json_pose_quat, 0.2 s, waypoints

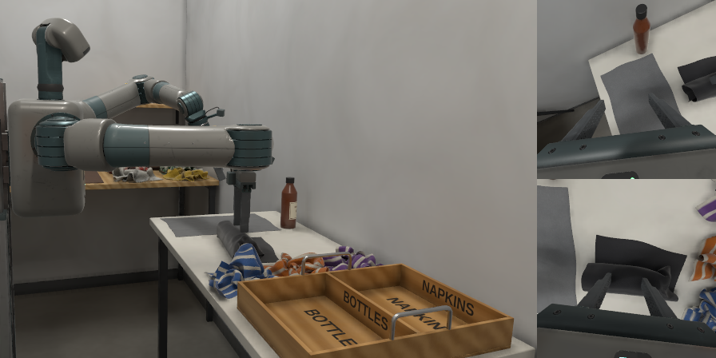R 560 -118 69, 0 0 -100, -11 -99 0, 70. L 592 184 180, 43 0 -90, -24 -97 -11, 100. Base. Camera 32 -1506 445, 40 90 -16, 92 -40 4
{"right": {"position": [0.560, -0.118, 0.069], "rotation": [0.000, 0.998, -0.055, -0.002], "gripper": 0.070}, "left": {"position": [0.592, 0.184, 0.180], "rotation": [0.027, -0.967, 0.129, -0.216], "gripper": 0.100}, "base": [0.000, 0.000, 0.000]}

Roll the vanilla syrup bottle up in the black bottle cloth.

{"right": {"position": [0.574, -0.120, 0.064], "rotation": [-0.002, 0.999, -0.054, 0.000]}, "left": {"position": [0.593, 0.184, 0.180]}}
